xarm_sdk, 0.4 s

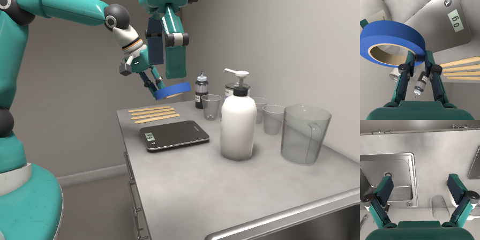R 473 -246 324, 0 0 -100, 0 100 0, 96. L 548 117 187, 44 -4 -90, -69 62 -37, 18. Camera 380 -588 396, 29 87 -40, 94 -33 -2
right.set_servo_cartesian([473.4, -245.6, 323.9, 179.9, -0.1, 180.0])
right.set_gripper_position(850)
left.set_servo_cartesian([548.4, 117.3, 187.4, -157.6, 14.1, -125.9])
left.set_gripper_position(159)

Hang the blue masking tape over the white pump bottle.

right.set_servo_cartesian([473.5, -245.6, 324.0, 180.0, 0.0, 180.0])
left.set_servo_cartesian([585.0, 190.9, 207.3, -147.8, 6.4, -126.1])
left.set_gripper_position(2)
